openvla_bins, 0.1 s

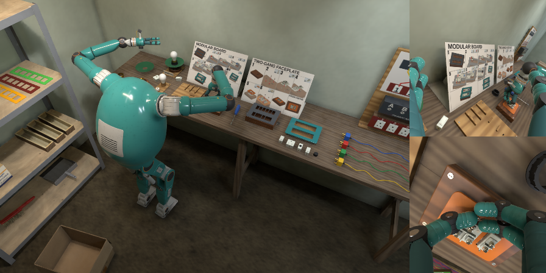R 55 -258 2020, -12 69 72, 98 -4 20, 0, tips 0 -9 129, 12 4 130, -12 8 131. L -317 -643 1974, 98 -7 16, 18 43 -88, 126, tips 0 75 145, 12 -74 147, -12 -74 147. Base. Camera 2171, 0 -68 -73

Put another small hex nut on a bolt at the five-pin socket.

128 128 128 128 128 128 0 128 128 128 128 128 128 128 128 128 128 128 128 128 128 128 255 128 128 128 128 128 128 128 128 128 128 128 128
